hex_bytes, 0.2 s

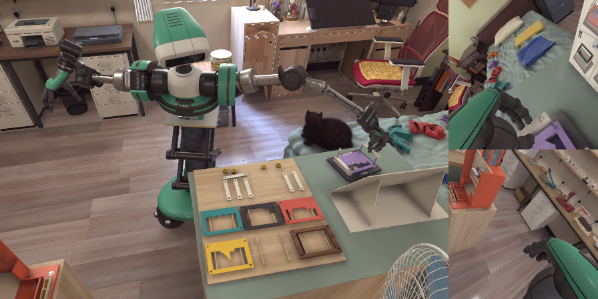R -655 616 986, 0 100 0, -72 0 -70, 96, tips 15 -12 123, 21 106 124, 4 106 125, -13 107 122, -28 104 102. L 674 832 947, 0 100 2, -95 1 -32, 12, tips 15 -31 125, 24 -58 125, 6 -58 125, -10 -43 56, -22 -42 51. Base. Camera 925, 0 66 75, 100 0 0

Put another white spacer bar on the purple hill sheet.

8008008008008008000008008008008008008008008008008008008008008008007FC7FE8EA8008007F1FFF8008008007FF7F07FD8037EF7FE800800800800800800800800800
